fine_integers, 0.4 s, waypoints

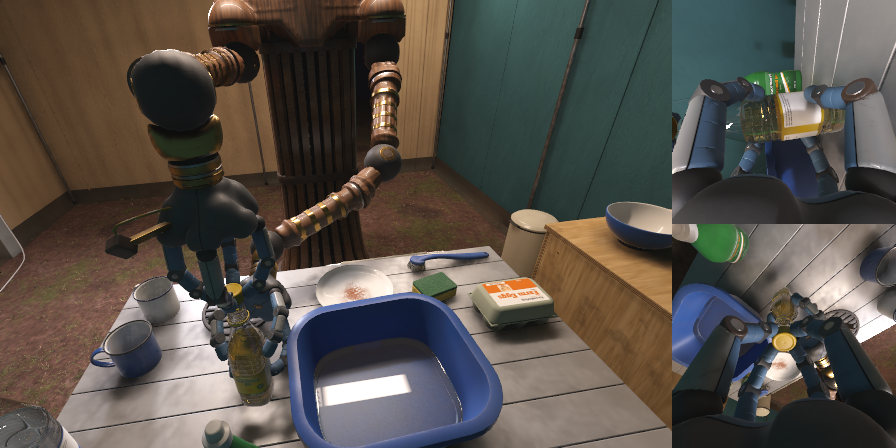R 926 -210 257, 0 0 -100, -100 -4 0, 30, tips 0 -25 179, 25 0 178, 0 25 178, -24 -1 178. L 918 -210 87, 98 -8 -19, -20 -69 -69, 82, tips 0 51 178, 50 1 178, -1 -50 178, -51 -1 178. Camera 1319 -87 583, -86 9 -50, 14 99 -5
92611,-21013,25693,-22677,21738,-47,3039,0,-2525,17850,2534,-11,17833,3,2473,17825,-2412,-56,17821,91827,-20975,8726,-19409,9008,-16536,8154,0,5069,17768,5044,124,17774,-127,-5046,17777,-5078,-64,17772

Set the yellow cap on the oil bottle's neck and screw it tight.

92302,-20805,24660,-22681,21735,-42,1543,100,-1207,17214,461,-46,16746,-14,490,16736,-588,70,16856,91806,-20960,8729,-19409,9002,-16542,6675,0,3906,17428,3534,-355,17360,259,-3461,17351,-3478,539,17272
